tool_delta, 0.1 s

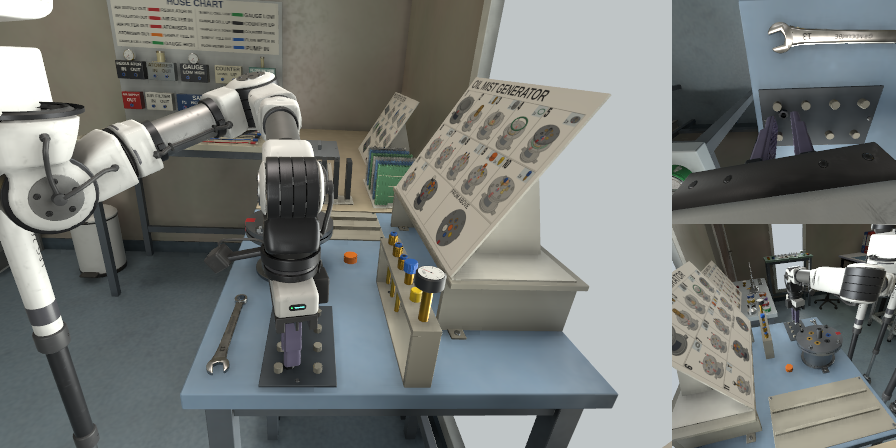R -42 353 391, 0 100 0, -24 0 97, 20. Camera 1237, 2 40 92, 100 -5 0

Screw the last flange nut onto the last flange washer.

R500500512
